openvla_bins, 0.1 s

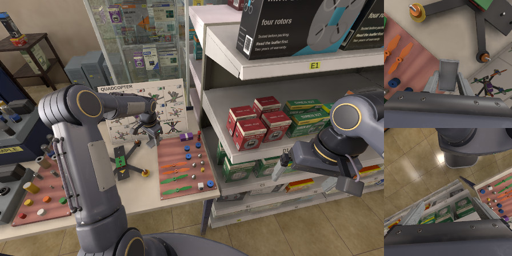R 275 134 423, 0 70 71, -97 -16 16, 110. L -188 63 825, 0 69 72, -77 -46 44, 41. Base. Camera 701, 0 -70 -72

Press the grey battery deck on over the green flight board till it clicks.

128 128 128 128 128 128 255 117 131 120 128 111 110 72 128 128 128
